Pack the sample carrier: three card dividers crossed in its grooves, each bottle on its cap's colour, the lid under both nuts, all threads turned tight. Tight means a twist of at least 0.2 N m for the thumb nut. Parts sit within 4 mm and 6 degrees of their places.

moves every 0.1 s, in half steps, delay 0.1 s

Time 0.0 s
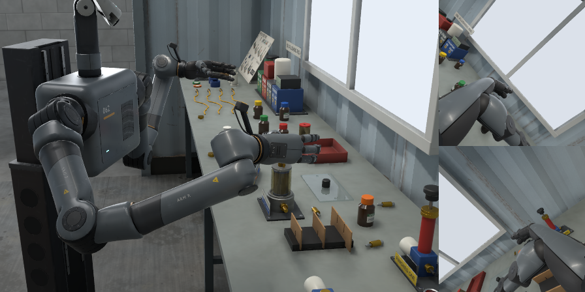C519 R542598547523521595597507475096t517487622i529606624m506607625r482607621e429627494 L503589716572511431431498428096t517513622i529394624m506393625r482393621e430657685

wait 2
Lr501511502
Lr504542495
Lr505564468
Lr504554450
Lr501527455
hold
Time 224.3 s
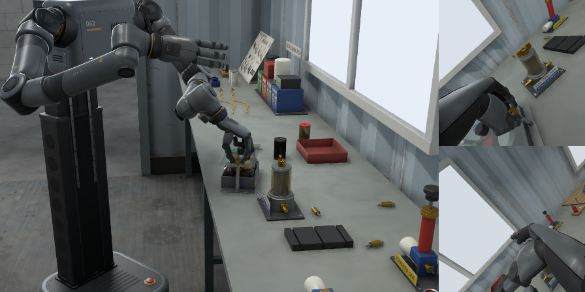C519 R491553609556521580581507441096t517487622i529606623m506607625r482607621e367583602 L515642635500600499400500506015t521469623i525439624m506435624r487459561e482596726

L498498502500550502500
L500498506500542500500t496479492i499509497m500516493r500499497
R500498504 L503498510500522500500m500518492
L505500510i500502501m500520492
Lt499483493i500505499m500517493r500499499
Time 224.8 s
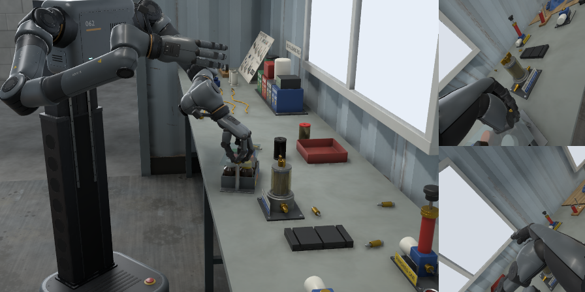C519 R491553609556521580581507441096t517487622i529606623m506607625r482607621e367583602 L514641634500600499408500539003t521461620i524448621m506434625r487458557e487594735

R500500502 L504502506500498500500
Lt499481492i499506498m500518493
Lt499483493m500516494
Lt499492497i500503499m500508497
L504502506t500501500i500499500m500500499
Lt500501500m500499500
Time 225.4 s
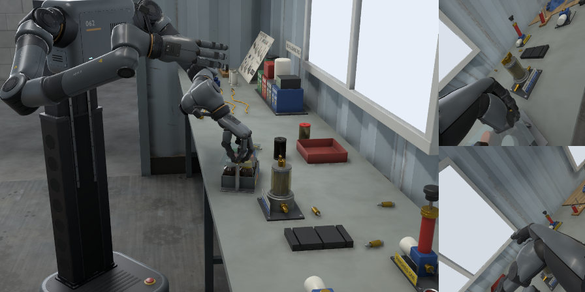C519 R491553609556521580581507441096t517487622i529606623m506607625r482607621e367583602 L514641634499600498408500539003t522461621i524449622m506435626r486458557e487594736

R500500500 L504500504t500502500i500498500m500498500
L504500504500470500500t499502500i500497500m500498500e492502477
L504500502500434500500t499504500i500495500m500496499
L502502502502414500500t496514502i502482502m500492499r500501504
L500502502502408500500t495516502i502477502r500502506
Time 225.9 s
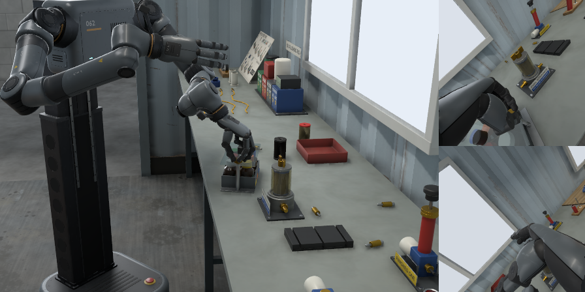C519 R491553609556521580581507441096t517487622i529606623m506607625r482607621e367583602 L515641634499600498400499508011t522465621i524446621m506431625r486458557e484595731

L498502500500430498500t496512502i502477502m500496500r500502508
L498500498500464498500i501493501m500501500
L500500500502486500500i500501501r500500504
hold
hold
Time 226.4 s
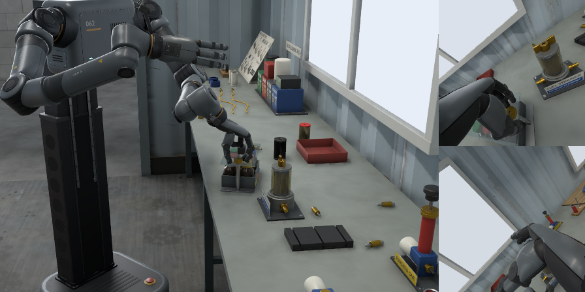C519 R491553609556521580581507441096t517487622i529606623m506607625r482607621e367583602 L515642635499600499406499465037t517479623i526425625m506427625r487460565e476595716

Li500501500r500500501
Lt499501500i500499500m500499500
L500500504t499502500m500498500e509498507
L500500506
L503498508i500499500
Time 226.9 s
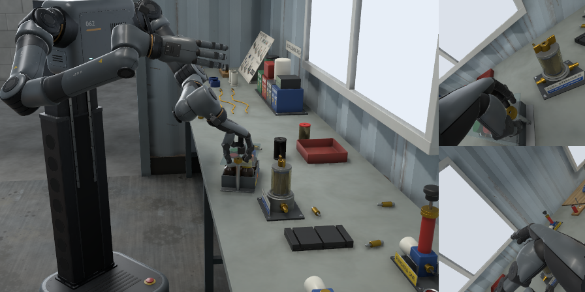C519 R491553609556521580581507441096t517487622i529606623m506607625r482607621e367583602 L515642635500600499406499465038t517480623i526426625m506426625r487460567e477595716

L503498508t500501500
hold
L500500502
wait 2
L500502500t500499500i500501500m500502500
Lt500495500i500505500m500506500
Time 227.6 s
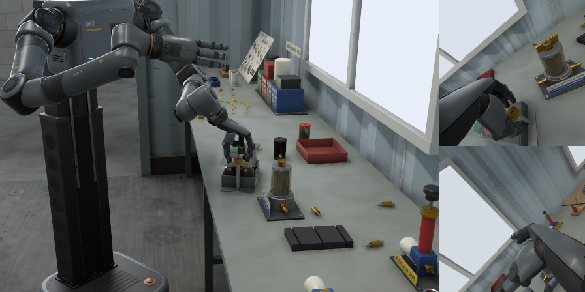C519 R491553609556521580581507441096t517487622i529606623m506607625r482607621e367583602 L515642636499600499406499465040t516481623i526425625m506425625r487460567e477595718

hold
Lt500495500i500505500m500506500
Lt500496500i499505500m500506500
Lt500496500i499505500m500506500
Lt500496500i499505500m500501499
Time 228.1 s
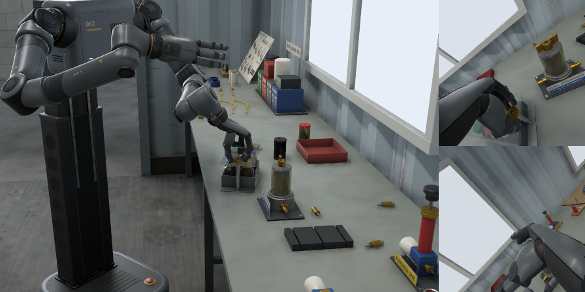C519 R491553609556521580581507441096t517487622i529606623m506607625r482607621e367583602 L515642636499600499406499465026t517475623i525432625m506433625r487460567e477595718

Lt500496500i499506500
Lt500496500i499506500m500500499
Lt500496500i500501500
L498500498t501493498i500505498m500504499r500500499
L498500498500506500500t502483495i499510497m500509497r500500497
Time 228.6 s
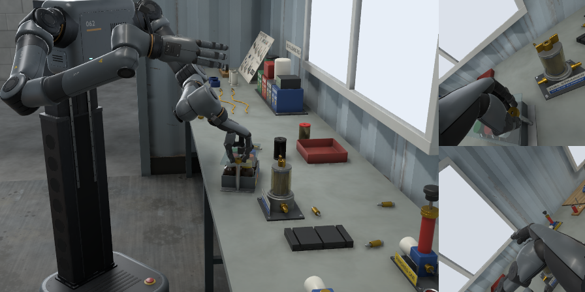C519 R491553609556521580581507441096t517487622i529606623m506607625r482607621e367583602 L515642636499600499406499465021t517471624i525436625m506433625r487460567e477595718

L498500500498526500500t503474490i499516494m500514494
L498500500498542500500t503476491r500500497
L498500500500548500500t501481494i499513496m500511496r500500497
L500498498500550500500t500479492i499514495m500511496r500500497
L500500498500550500500t499477491i499516495m500512496r500500497
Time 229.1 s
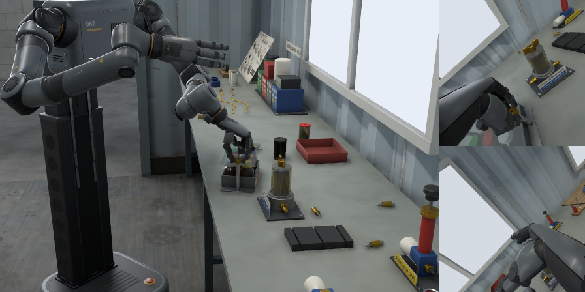C519 R491553609556521580581507441096t517487622i529606623m506607625r482607621e367583602 L515642636500600499400500495016t520469623i525437625m506435624r487460562e480596725

L498500500500550500500t499475490m500514495r500500497e526490548
L498500502500550500500t498475490i499511496m500515494
L501500508500542500500t498478491m500516493r500499497
R500498506 L505500512500524500500t497481492i500505498m500519492
Lt496482493i500502500
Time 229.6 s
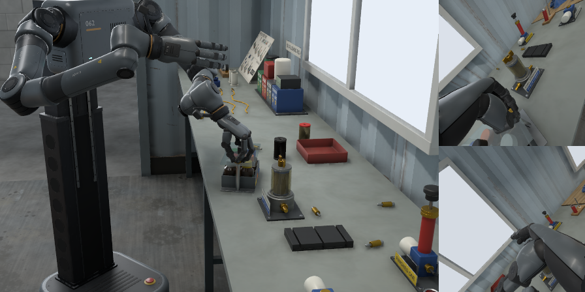C519 R491554609556521580581507441096t517487622i529606623m506607625r482607621e367583602 L514641635500600499407501538004t521462621i524448621m506434625r487459558e486594736

hold
Lt499481492i499506498m500517494r500498499
Lt499487495i500505498m500511496r500499500
L507502509t500497499i500501499m500503499r500501500
L507502509t499501500i500499500m500500499r500501501
L507500509t499502500i500498500m500499499
L507500509502486500500t499503500i500498500m500498499
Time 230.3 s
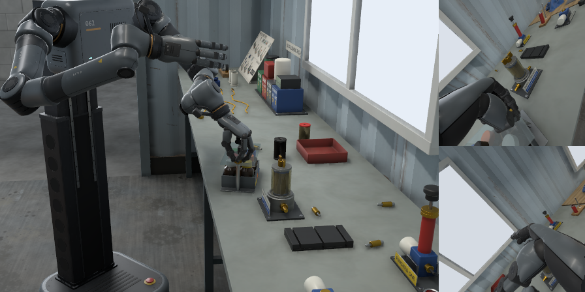C519 R491553609556521580581507441096t517487622i529606623m506607625r482607621e367583602 L514641635500600498408500540005t523461621i524447622m506433626r487459557e487594737

L507502507502450502500t499503500i500497500m500498500
L509502507500418500500t498510501i501488501m500494500r500501502e466512433
R500500500 L507504507502406500500t496515502i502482502m500491499r500501505e461504419
L505504508502414500500i502477503m500492499r500502506
L502504506502444498500t497508501i502478502m500496499r500501506
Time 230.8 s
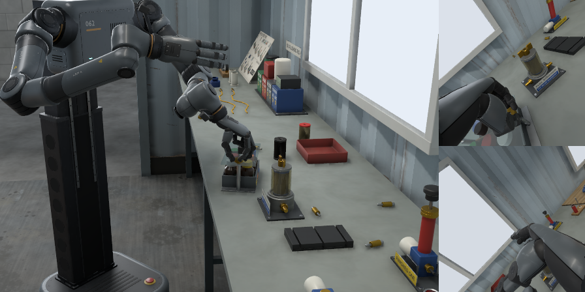C519 R491553609556521580581507441096t517487622i529606623m506607625r482607621e367583602 L515641635499600499400499491021t521470622i525440622m506426625r487459559e481596725

R500498502 L500500502500474498500t498504501i501492501m500502500r500500504
Li500502500m500505500r500499503
R498500500 L498498500500498500500i499506500m500505500
Lr500500501
hold
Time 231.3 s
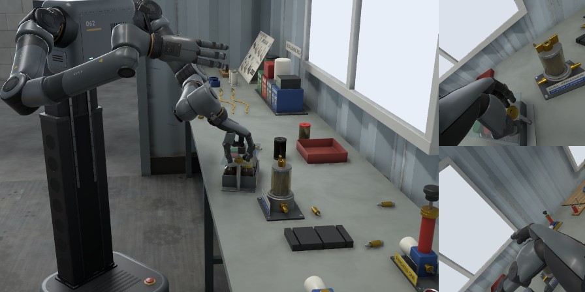C519 R491553609556521580581507442096t517487622i529606623m506607625r482607621e367583602 L515642636500600499406499465038t517479624i526425624m506426624r487460566e477595718

L500500500
hold
L500500502
L502500502
L502500502
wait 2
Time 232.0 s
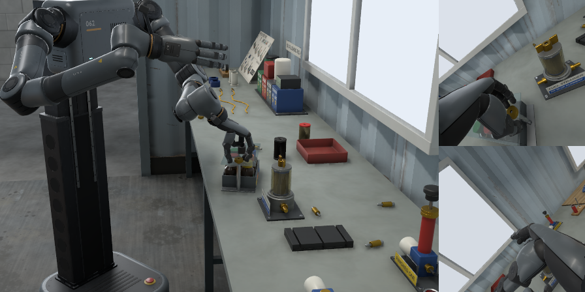C519 R491553609556521580581507441096t517487622i529606623m506607625r482607621e367583602 L515642636500600499406499465036t517479624i526426624m506427624r487460566e477595718

R502500502 L504500506t500496499i500503500m500503500
L507500507t500495499i500504500m500504500
Lt500495500m500505500
Li500504500m500505500
Lt500497500i500504500m500504500
Lt500496500m500504500
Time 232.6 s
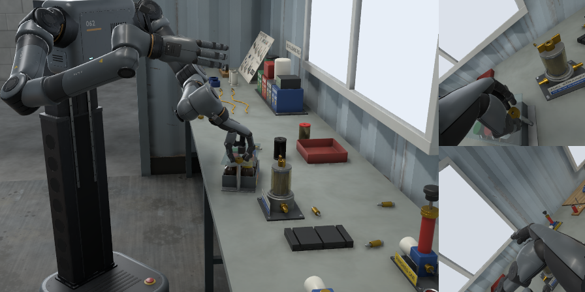C519 R491554609556521580581507441096t517487622i529606623m506607625r482607621e367583602 L516642637500600499406499465027t517475623i526430624m506432624r487460566e477596719

L500500500i500504500m500505500
Lt500501500i500504500m500499500
Lm500499500
Li500504501
R498498500 L500502498500504500500t500498500i500499500m500501500
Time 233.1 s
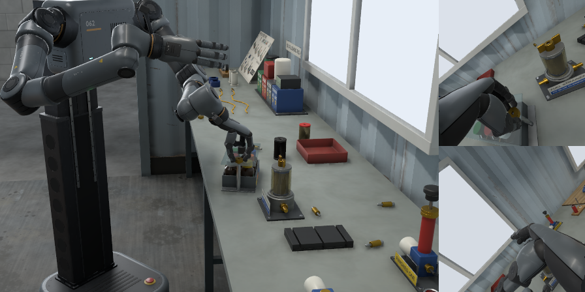C519 R491553609556521580581507441096t517487622i529606623m506607625r482607621e367583602 L516642637500600499406499465023t517474624i525436624m506434625r487460566e477596719

L500500498500520500500t500490498i500503499m500505499r500500499
L500500500500538500500t501486497i500505498m500507498r500500497
L500500502500548500500t501486496m500507497
R500500502 L500500502500550500500t501484496i499507498m500508497r500500497
L500500502500550500500t499482494i499508497m500509496r500500497e528494548
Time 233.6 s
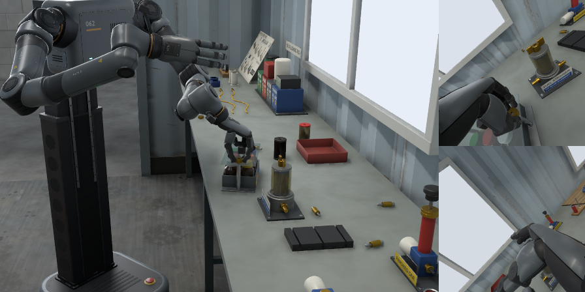C519 R491553609556521580581507441096t517487622i529606623m506607625r482607621e367583602 L516642637500600499401499489018t519471623i525437624m506435625r487460564e480596725

L502500502500550500500t498480493i499509497m500510496
L502500502500550500500t497478492i499510497m500511495r500500497
R502500502 L502500506500546500500t496476491m500514494r500500497
L505500508500528500500
Lr500499497
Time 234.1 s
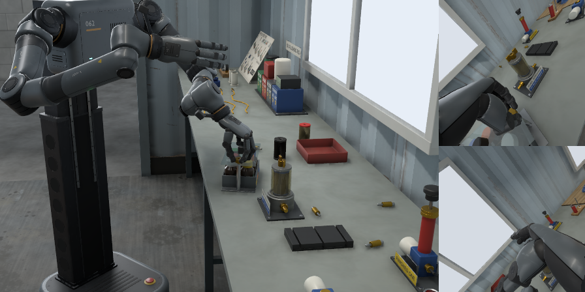C519 R491554609556521580581507441096t517487622i529606623m506607625r482607621e367583602 L515642636500600499406500535012t522467622i525441623m506435624r487460560e486595737

Lt495479491m500514494
hold
Lt496485494i500504498m500511495
L507498509t498496499i500501500m500504499
L507496509t500502500i500499500m500499500r500500501
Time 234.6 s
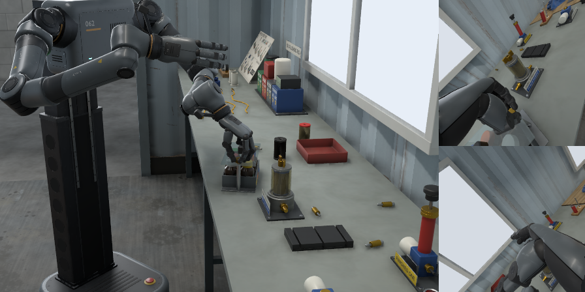C519 R491554609556521580581507441096t517487622i529606623m506607625r482607621e367583602 L515642636500600499408500539010t522465622i524443623m506435624r487459557e487595738

Lt500502500i500498500m500499500
L507496509500492500500t499502500i500498500m500498500
L507496507500460500500t498502500i500498500m500498500
L506498505500426500500t496506500i501493500m500494500r500501501e473508438
R498500498 L502500502502410500500t493510501i501488501m500494500r500501505
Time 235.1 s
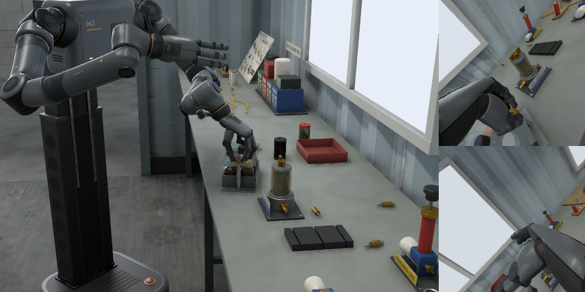C519 R491553610556521580581507442096t517487622i529606623m506607625r482607621e367583602 L516641637499600498402500519019t524471623i525438624m506432624r487459558e485595735

L500502500502414500500t492511501i501487501m500496500r500501506
L498502498500442500500t493509501i501493501r500501506
L498500498500472498500t498502500i500498500r500500504
L500498502500490500500i500501500
L500498502500498500500r500499502
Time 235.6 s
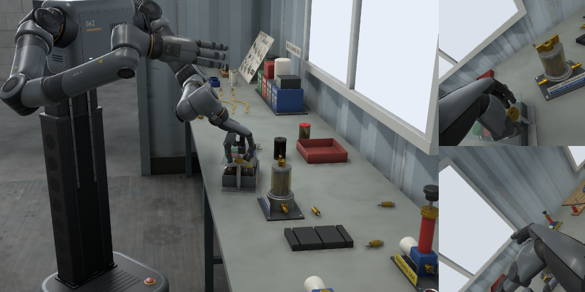C519 R491553609556521580581507442096t517487622i529606623m506607625r482607621e367583602 L516642637500600499406499465038t516482624i526426624m506427624r487460565e477596719

Lt501498500
Lr500500501
hold
L500500500
Lt500495500i500504500m500505500
hold
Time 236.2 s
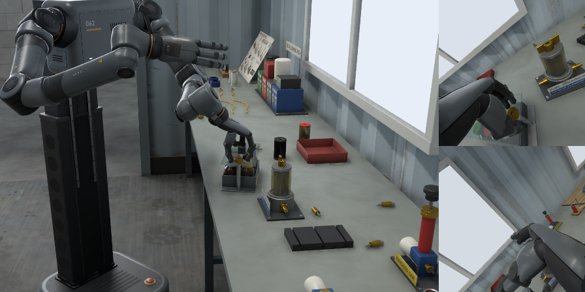C519 R491553609556521580581507441096t517487622i529606623m506607625r482607621e367583602 L516642637500600499406499465036t517479623i526427624m506427624r487460567e477596718

L500502500i500504500m500505500
R500500502 L500502500t500496500i500504500m500505500
Lt500496500i500504500m500505500
Li500504500m500505500
Lt500496500i500504500m500499500
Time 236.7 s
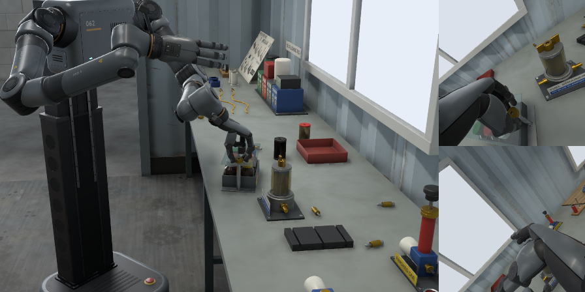C519 R491553609556521580581507441096t517487622i529606623m506607625r482607621e367583602 L516642637500600499406499465023t517473624i525433625m506434625r487460567e477596718

Lt500501500i500504500
Li500505500
Li500502500
Lt500490498i500503499m500505498r500500499
L498500500t501484496i500505498m500508497r500500497
Li500505498
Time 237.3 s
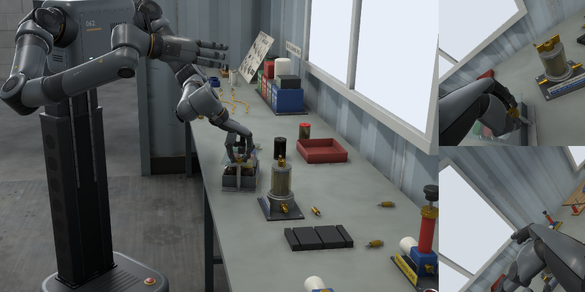C519 R491553609556521580581507441096t517487622i529606623m506607625r482607621e367583602 L516642637500600499406499465021t517473624i525437625m506434625r487460567e477596718

L498500500t501485496i499507498m500508498r500500497
Lt502483495i499509497m500509497r500500497
Lt502482494i499510497m500510496r500500497
Lr500500497
Lr500500497
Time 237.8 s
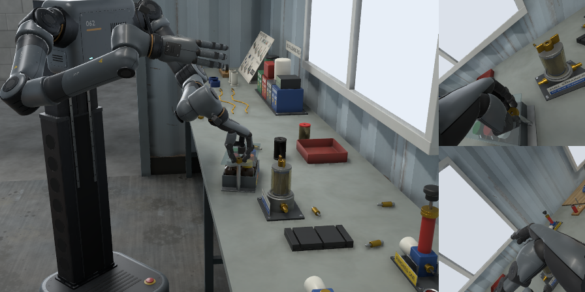C519 R491553609556521580581507441096t517487622i529606623m506607625r482607621e367583602 L516642637500600499406499465017t517470623i525438624m506434624r487460562e477596718

L500498502500502500500
L500498502500520500500r500499497
L498500502500540500500
L498500502500548500500t501480493m500510496e528500548
L500500500500550500500t500478492i499512496m500511496r500499499
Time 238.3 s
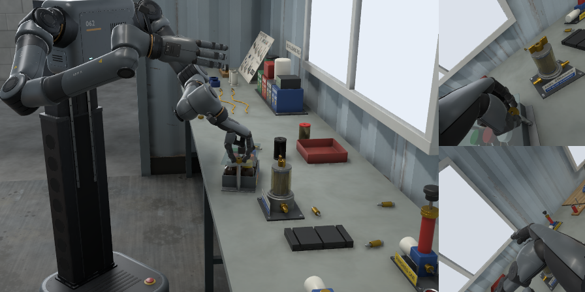C519 R491553609556521580581507441096t517487622i529606623m506607625r482607621e367583602 L516642637500600499401500484017t520470623i525437625m506435624r487459558e479596723

L500500500500550502500t498476491i499514495m500512495
L500500502500550502500t498475490m500513495r500499499
L500500502500550500500r500499499
L502500506500546500500t496477491i499509497m500515494
R500498504 L505498510500528500500
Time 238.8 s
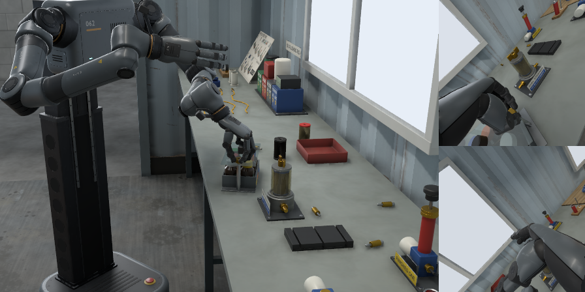C519 R491554609556521580581507441096t517487622i529606623m506607625r482607621e367583602 L515642635500600499405500531009t521465622i524443623m506435624r486457556e485595734

Lt495481492i500504498m500516493
hold
hold
L505498508t494482493i500502500
Lt496488496i500501500m500511496
Lt499497499i500501500m500503499
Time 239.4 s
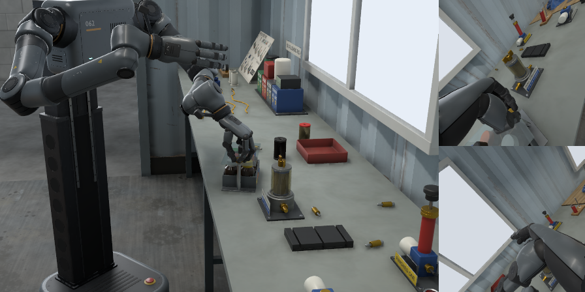C519 R491554609556521580581507441096t517487622i529606623m506607625r482607621e367583602 L515642636500600499408500539007t521463622i524446622m506434624r486457556e487595738

L507496507t500501500i500500499m500499500
L507496507t500501500i500499500m500499500
L507496507500488500500t499502500i500498500m500499500
L507496507500452500500t499502500i500497500m500498500e485506465
L507496507500420500500t497509500i501490501m500494499r500501503e470508432
L504500506502406500500t496512501i501484502m500492499r500501505e459506417
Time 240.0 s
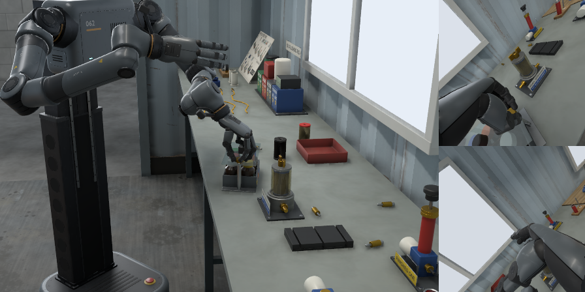C519 R491553609556521580581507441096t517487622i529606623m506607625r482607621e367583602 L516641636499600498401499517014t522467622i524443622m506431625r486457556e485595734

R500500500 L500504502502416498500t496512501i502482502m500494500r500500506
R498500498 L498502500502446498500t497507501i501486501m500499500r500501505
L498498498500476500500i500496501m500502501r500501505
L498498500500492500500i500502500m500503500
Li500504500r500501503
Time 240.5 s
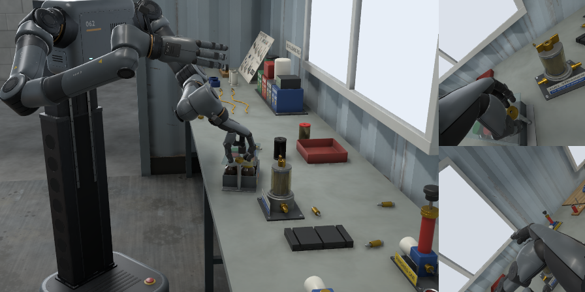C519 R491554609556521580581507442096t517487622i529606623m506607625r482607621e367583602 L516642637499600499406499466038t517479623i526423624m506426625r487459564e477596719

hold
hold
L502500506i500499500
L503500512t500496499i500501500m500502499
L503502510t499499500m500501500
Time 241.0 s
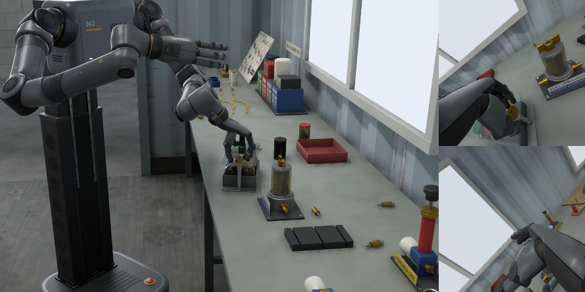C519 R491554609556521580581507441096t517487622i529606623m506607625r482607621e367583602 L516642637500600499406499465036t517480624i526426624m506427625r487460566e477596719

R502498502 L502502506t500496500m500502500
Lt500491499i500504500m500504500r500500498
R500500500 L500500502t500501500i500501500m500499500r500500501
Lm500499500r500500501
R500500502 Lt500506501
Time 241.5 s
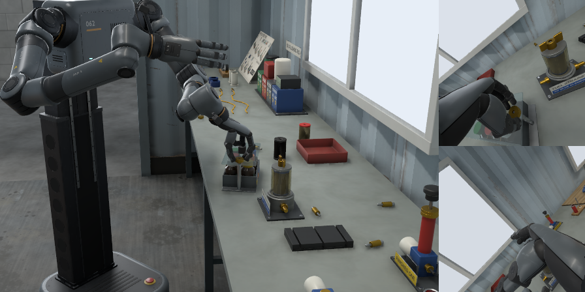C519 R491553609556521580581507441096t517487622i529606623m506607625r482607621e367583602 L516642638500600499406499465029t517475623i526429624m506430624r487460566e478596720

Lt500503500m500499500
Lt500496500i500504500m500504500
Lt500494500
Lt500495500m500504500
Lt500496500i500504500m500505500
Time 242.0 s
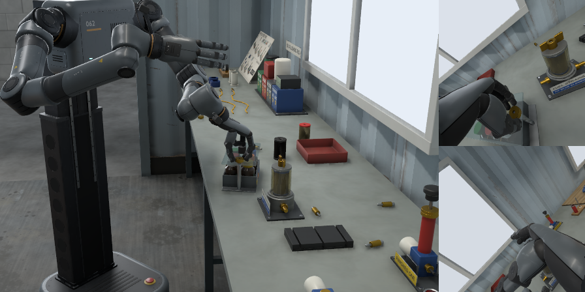C519 R491553609556521580581507441096t517487622i529606623m506607625r482607621e367583602 L517642639499600499406499465026t517475624i525432624m506432624r487460567e478596720

Lt500501500
Li500504500m500505500
Li500499500m500505500
Lm500505500
L500500498t501490498i500504499m500503498r500500499
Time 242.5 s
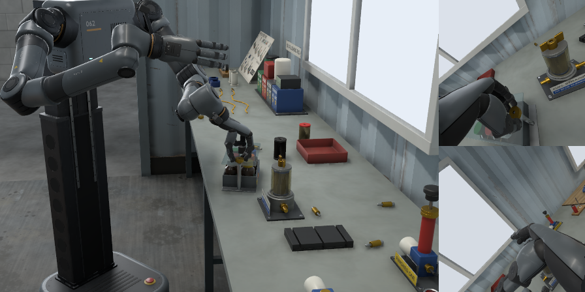C519 R491553609556521580581507441096t517487622i529606623m506607625r482607621e367583602 L517642639500600499406499465023t517476624i525434624m506437625r487460567e478596720

R498500498 Lt501481495i499509498m500506496r500500497
Lt501486496i499507498m500505497
Lt501485496i499506498m500507497r500500497
L500498500t502483496i499508498m500508497r500500497
Lt502480494i499509497m500510496r500500497
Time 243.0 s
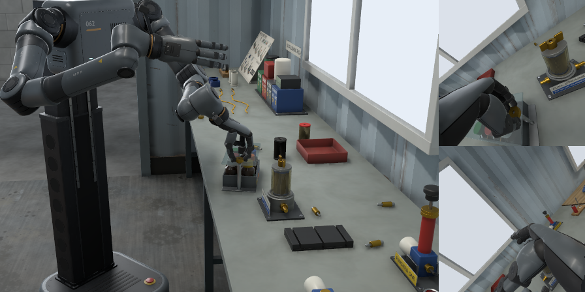C519 R491553609556521580581507441096t517487622i529606623m506607625r482607621e367583602 L517642638499600499406499465020t517473623i525436624m506437624r487460564e478596720

Lt502482495i499509498m500509497r500500497
Lr500500497
hold
Lm500509496r500499497
L502498500
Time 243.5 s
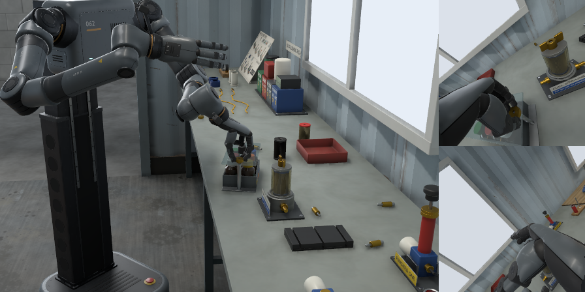C519 R491553609556521580581507441096t517487622i529606623m506607625r482607621e367583602 L517642638500600499406499465019t517472623i525436624m506438624r487460559e478596720

hold
Lt502481494i499509497r500499499
Lt503478493i499510497m500510496
L500498500500502500500t503474491i499513496m500512495r500499499
R502500502 L502498500500520500500
L502498500500544500500m500513495
R500498502 L500498500500556500500t503473491i499513496
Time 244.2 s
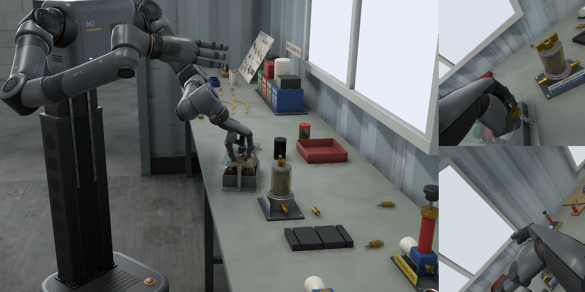C519 R491554609556521580581507441096t517487622i529606623m506607625r482607621e367583602 L517642638499600499403499475019t517473623i525436624m506438624r486458556e478597722

L500498500500558500500t502472490i499514495e531494556
L500498496498558500500i499515495
R498502496 L500498494498556500500m500509496
L497498492500538500500
Li499517494m500506497
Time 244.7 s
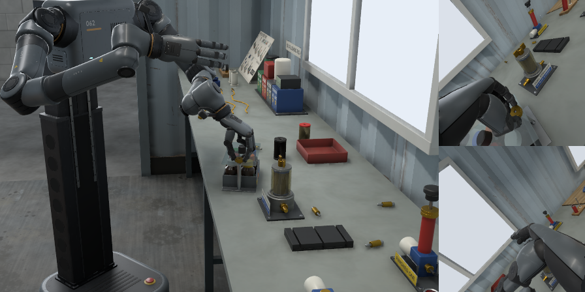C519 R491553610556521580581507441096t517487622i529606623m506607625r482607621e367583602 L517642639500600499403500525016t519472623i525435625m506443623r486458556e485596736

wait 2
Lt499484495i499510497m500503498
Lt500499500i500501500m500501500
Lt500501500i500499500m500499500
Lt500501500i500499500m500498500
Lt500501500i500498500m500498500
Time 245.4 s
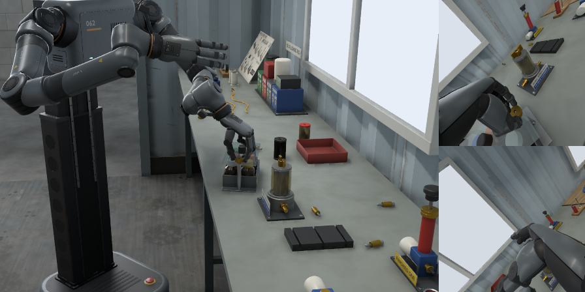C519 R491553610556521580581507441096t517487622i529606623m506607625r482607621e367583602 L517641639500600499404500527019t519474624i525434625m506442624r486458556e486595737

Lt500502500i500497500m500498500
R500500500 Lt499507500i501493500m500488500r500501503
L498500498t499507500m500485500r500501505
Lt498504500i500497500m500485500r500500506
Lt499500500m500494500r500501506
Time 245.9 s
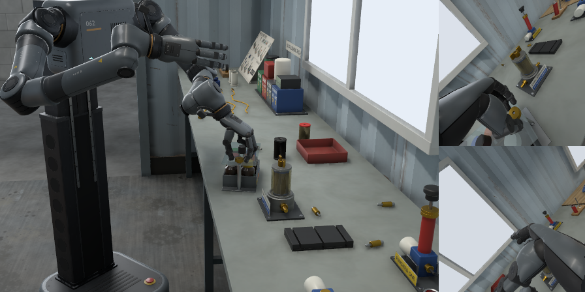C519 R491553609556521580581507441096t517487622i529606623m506607625r482607621e367583602 L517641638500600499404500528034t518480624i526428625m506431624r487459559e486595737

Lt499499500m500500501r500501505
Lm500503501r500501504
Lm500502500
hold
hold
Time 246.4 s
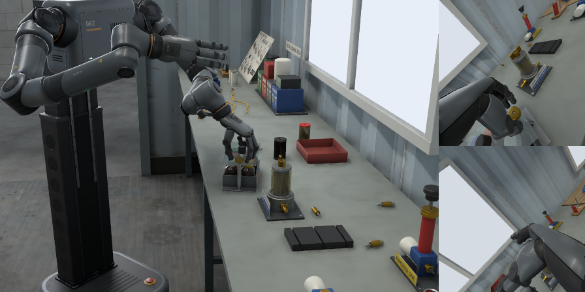C519 R491553609556521580581507441096t517487622i529606623m506607625r482607621e367583602 L517641638500600499404500528037t517480624i526427625m506427624r487459566e486595737

hold
hold
L498500500
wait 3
Lt500504500i500495500m500496500
L500498500t500510500i501489500m500490500
Lt500510500m500490500
L500494500
